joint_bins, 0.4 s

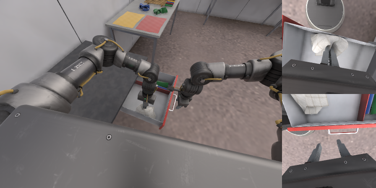R joints 88 25 -113 115 -68 -12 88, 427 -178 831, 0 0 -100, 100 0 0, 51. L joints 81 2 -112 96 -70 3 -6, 378 40 791, -25 3 -97, 16 99 -1, 4. Torso joints 745. Base. Head 12 60. Camera 116 14 1424, 49 10 -87, 21 -98 0

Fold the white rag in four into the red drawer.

128 128 128 128 128 129 128 117 160 127 129 130 129 158 130 0 127 128 128 128 128 128
